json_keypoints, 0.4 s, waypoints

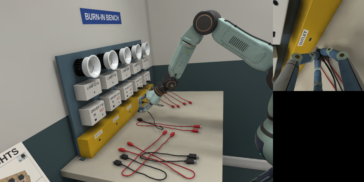R 641 -94 870, 75 5 -66, -66 3 -75, 9, tips 0 -6 143, 15 5 145, -14 6 145. Base. Camera 180 926 1298, 41 -87 -27, -91 -39 -13
{"arm": {"points": [551.6, -100.5, 949.8, 650.9, -94.6, 881.1, 631.9, -93.8, 859.8], "thumb": [0.0, -5.6, 142.8], "index": [15.0, 4.6, 144.9], "middle": [-14.5, 5.6, 144.6]}, "base": [0.0, 0.0, 0.000]}

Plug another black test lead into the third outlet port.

{"arm": {"points": [569.3, -107.5, 933.5, 674.2, -95.5, 874.5, 656.5, -96.6, 850.4], "thumb": [0.0, -0.6, 140.8], "index": [-18.0, -4.3, 120.9], "middle": [18.5, -4.4, 121.6]}}
